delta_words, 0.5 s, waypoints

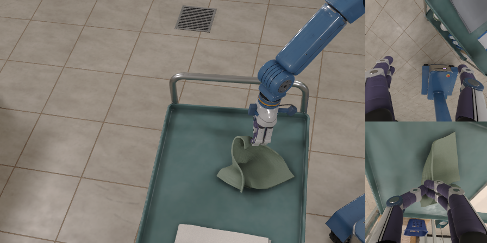R 110 1348 1053, -18 98 -4, 11 -2 -99, 0, tips 0 -5 142, 12 4 143, -12 7 145. L 348 1436 606, 0 100 0, -53 0 85, 126, tips 0 75 145, 12 -74 147, -12 -74 147. Camera 2261, -6 77 64, 100 7 0

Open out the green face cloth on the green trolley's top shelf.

R right 2 down 57 away 58 cw 5 tipright 5t500506498i500495500m500493497 L right 0 tipaway 0
